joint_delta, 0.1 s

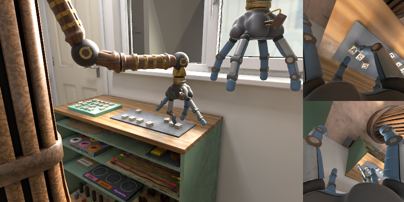R joints 87 87 -121 132 66 -70 -40, 416 -417 320, 0 0 -100, 0 100 0, 195, tips 0 -110 179, 109 0 179, 0 109 179, -109 0 179. L joints -38 15 13 75 -3 -89 26, 583 -31 59, 0 0 -100, -100 0 0, 36, tips 0 28 179, 144 0 159, 0 -28 179, -146 0 157. Torso joints 621. Base. Camera -180 -648 419, 66 70 -26, 73 -69 -1

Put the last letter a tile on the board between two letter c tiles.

L502502500483500515499501t500501500i502500499m500500500r500500500 B500500500
